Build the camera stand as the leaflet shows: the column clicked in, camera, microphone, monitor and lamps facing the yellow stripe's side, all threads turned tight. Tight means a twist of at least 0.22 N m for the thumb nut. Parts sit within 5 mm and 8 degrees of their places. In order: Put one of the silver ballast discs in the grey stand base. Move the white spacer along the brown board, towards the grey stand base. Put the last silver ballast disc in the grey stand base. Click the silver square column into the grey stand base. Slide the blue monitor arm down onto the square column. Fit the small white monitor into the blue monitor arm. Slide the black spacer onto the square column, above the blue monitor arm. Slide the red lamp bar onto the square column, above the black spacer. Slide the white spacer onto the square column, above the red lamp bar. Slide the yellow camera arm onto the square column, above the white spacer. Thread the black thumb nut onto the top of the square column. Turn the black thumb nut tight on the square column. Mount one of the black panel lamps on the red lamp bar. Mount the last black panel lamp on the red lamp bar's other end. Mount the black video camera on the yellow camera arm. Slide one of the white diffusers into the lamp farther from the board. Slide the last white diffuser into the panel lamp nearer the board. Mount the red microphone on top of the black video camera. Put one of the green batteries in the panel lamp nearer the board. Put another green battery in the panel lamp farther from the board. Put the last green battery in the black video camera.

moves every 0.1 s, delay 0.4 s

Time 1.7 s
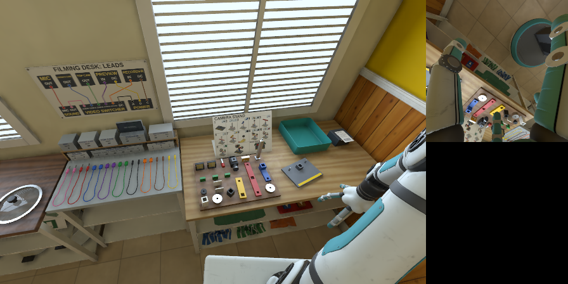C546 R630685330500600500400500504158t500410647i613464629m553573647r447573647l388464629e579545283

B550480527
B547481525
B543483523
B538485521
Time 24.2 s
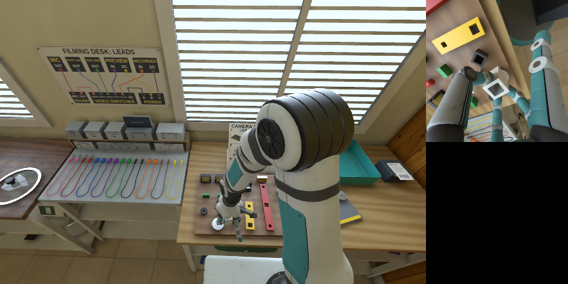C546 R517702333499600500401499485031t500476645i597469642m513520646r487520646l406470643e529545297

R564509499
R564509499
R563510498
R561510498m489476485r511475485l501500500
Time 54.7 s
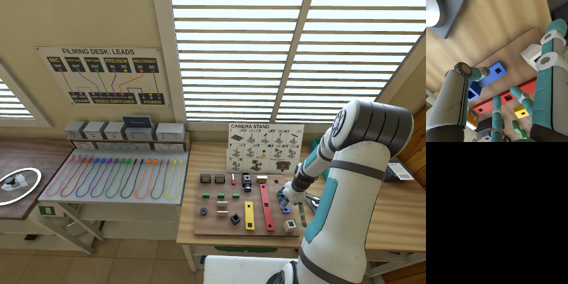C546 R589715354500600499400500496054t500466647i609465633m521528646r480528646l389464631e571560314

hold
R501500500
hold
R501499499
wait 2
R500508499
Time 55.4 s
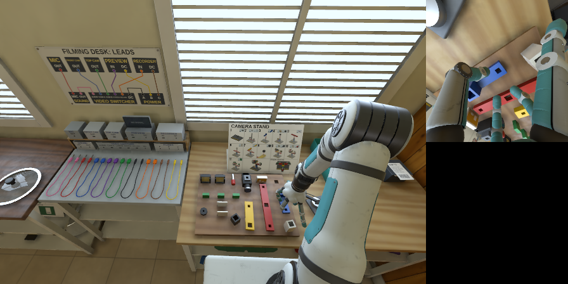C546 R589715354500600500400499496054t500466647i609465633m521528646r480528646l389464631e572560314

R500516499
R500523499
R500525499
R500521499
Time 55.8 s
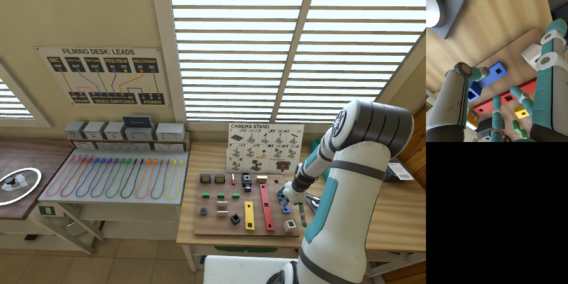C546 R589715355500600500400500496054t500466647i609465633m521528646r480528646l389464631e572560314

R500514499
R500507499501500499500
hold
hold
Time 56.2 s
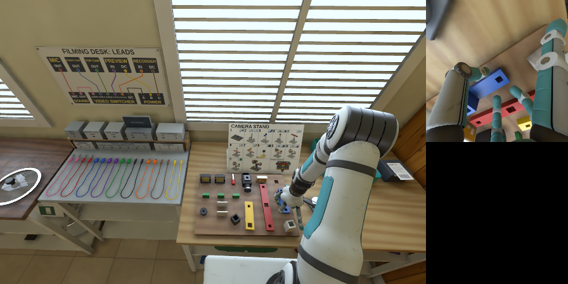C546 R589726354499600499400499496054t500466647i609465633m521528646r480528646l389464631e574567319

hold
Rt500504500m498498500r502498500l498499498
Rt500507500m496495500r504495500
Rt500510500m494492500r506492500
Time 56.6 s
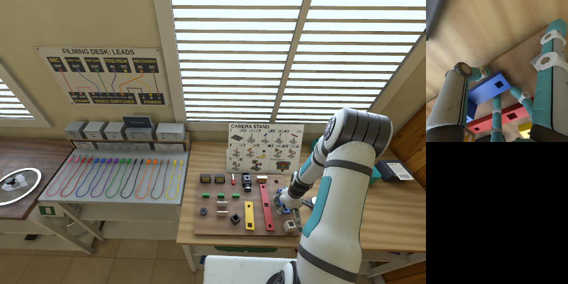C546 R589728354500600500400500496053t500466647i609465633m520528646r479528646l389464631e575570321

Rm493491500r506491500
Rt500505500m497496500r503496500
Rt500506497i503498497m498496498r502497498
Rt500519490i501499499m492488492r508488492l502500501
Rt500529482i498500502m486480486r514480486l505501504
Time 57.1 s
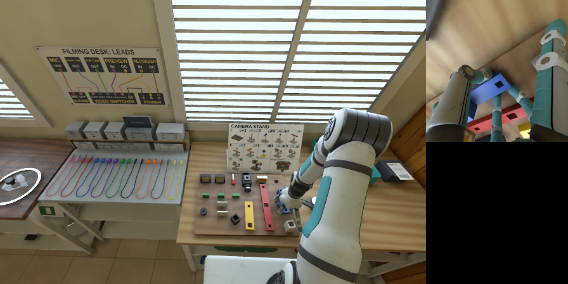C546 R589728354500600500400500496043t500472647i609465633m518524646r483524646l388464631e575570321

Rt500530480i495502504m485478485r515478485l507502506
Ri493502505r514478486l505502504
R500493499i494502505m488477485r512477486l504502503
R501484499i494502504m489477486l503501502
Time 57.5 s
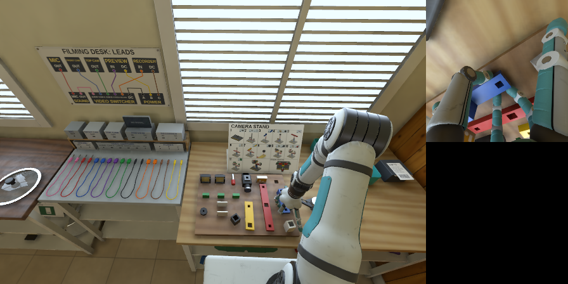C546 R589728354500600500400500496035t500475646i609464632m514522646r485522646l390464632e575570321

R509474498t500528482i494502504
R521466496501499500500
R533462495501498500500i495502503m490476487r511476486l498500499
R541460493501497500500
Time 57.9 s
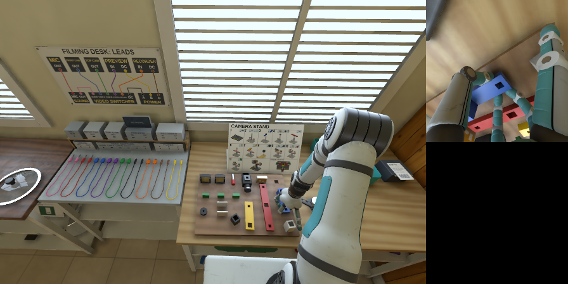C546 R589727354500600500400500496033t500476645i603466638m512522645r487522645l400467640e574570321

R544459493501497500500i496501502m491476487r510476486
R545459493501497500500
R545459493501496500500i497501501m491476486r509475485
R545459493501496500500i497501501
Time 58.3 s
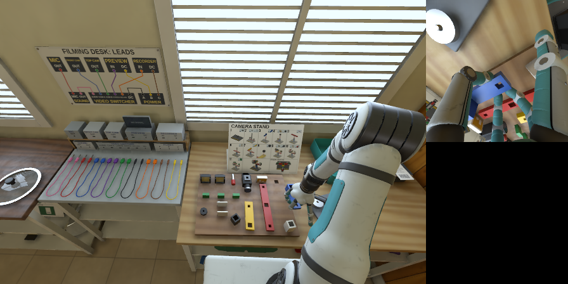C546 R600712353500600501400500494033t500476645i596469642m512521645r487522646l402468641e576561312

R545459492501496500500
R545459492502495500500i497501501m492475486
R544459493501495500500
R543459493501494499500
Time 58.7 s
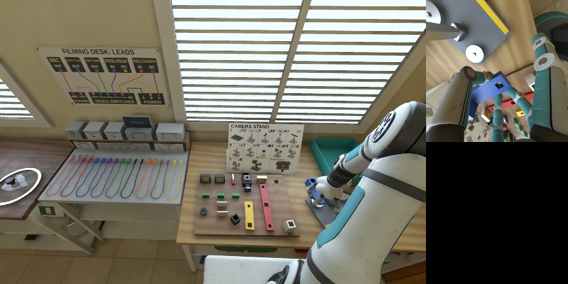C546 R620694350500600503401500489033t500476646i592470644m513521645r487521646l400468640e580553300

R540463493501494499500
R534469494501495500500m493475486r508475485
R527482495501497500500
R519498496501498500500
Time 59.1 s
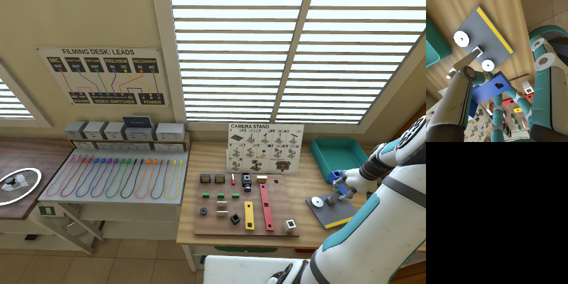C546 R639677347499600504402500482033t500476646i589471645m513521645r487521646l400468640e582549291

R511510498m493476487r507475486
R505516499
R501513499501499499500
R499506498
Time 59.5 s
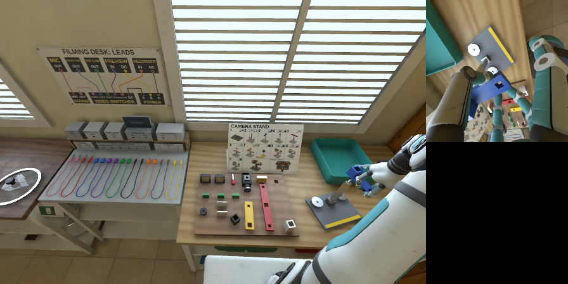C546 R654666345499600506403500475033t500476646i589471645m513521645r487521645l400468640e586550288

Rm494476487r506474486
R498498499
hold
hold
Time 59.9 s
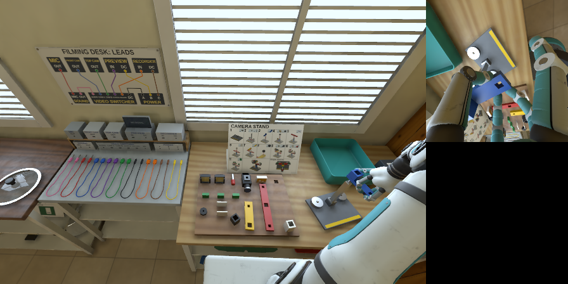C546 R656673345499600506404501473033t500475646i589471645m513521645r487521645l400468640e589553289

hold
R498498498m495476487r505474486
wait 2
Rm496476488
hold
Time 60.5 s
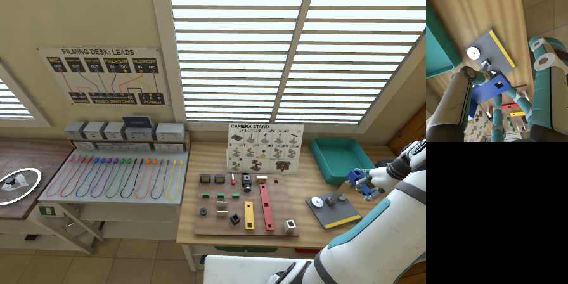C546 R656673345499600506404501474033t500475646i589471645m513521645r487521645l400468640e589553289

R499499499
R499504499499501500500t500530481m496476488r504474486
R499510500498501499500
R499514500
R499516499
R500516499500500500500m497476489r503474487
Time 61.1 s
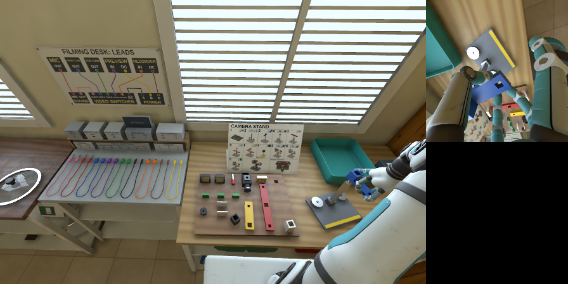C546 R655673345499600506403501474033t500475646i589471645m513520645r487521645l400468640e589552289

R499517499499500500500
R499519499497500499500
R499521500496500498500
R499522500497500498500
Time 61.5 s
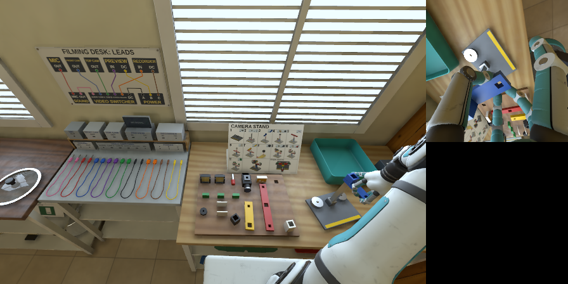C546 R655680345500600504403501474033t500475646i589471645m514520645r487520645l400468640e591555292

R498524499498500499500
R499526499m497476488r502474487
R499527499
R499527499
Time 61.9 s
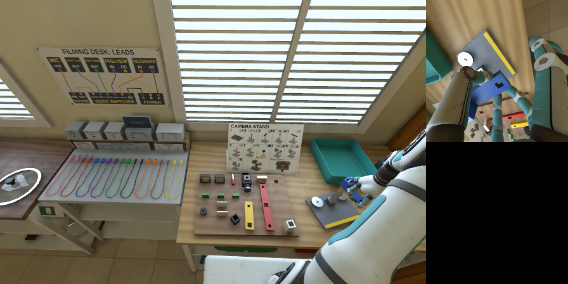C546 R656689345501600499403501475033t500475646i589471645m514520646r487520645l400467640e594560295

R499527499
R499526499
R499526499m498476488r501473487
R499525499
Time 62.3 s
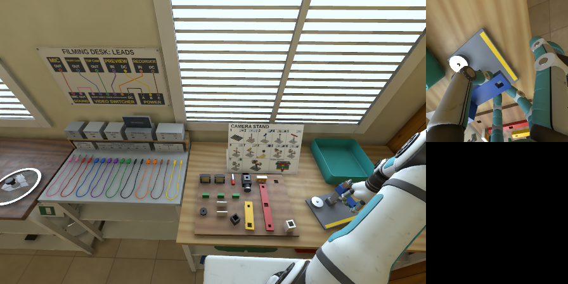C546 R655701345501600498403501475033t500475646i589471645m514520646r487520645l400467640e598566299

R499523499
R499516499
R499510499
R499504499
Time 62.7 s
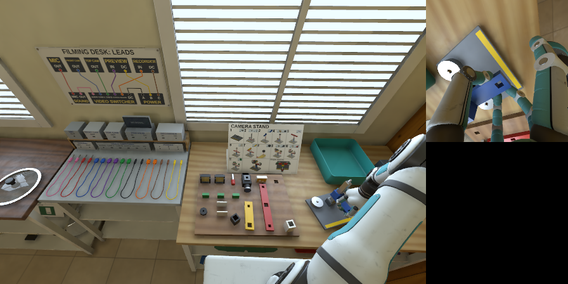C546 R655714345501600498403501475033t500475646i589471645m514520646r487520645l400467640e602573303

Rr500473487
hold
hold
Rt500516492m497488495r501486494l499500500
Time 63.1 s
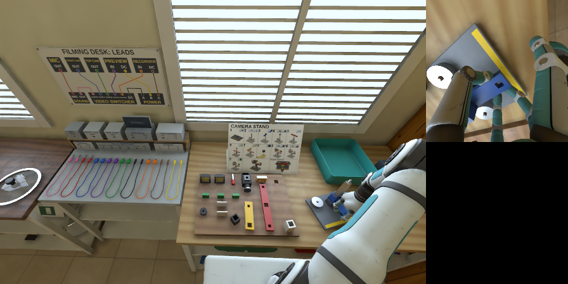C546 R656721345502600498403501475033t500475646i589471645m514520646r487520645l400467640e605579305

R499498499t500501500m499500500r500500501
Rt500499500m501500500r499500500
Rm501501500r499500500
Rt500500499r499500499
R499498499t500500499i502499499m502501500r498501500
R499494499t500496499i503499499m504504500r496504500l498500499
R499489499t500494500i513496493m505505500r494505501l495499496
R499486499i516495491l488497490
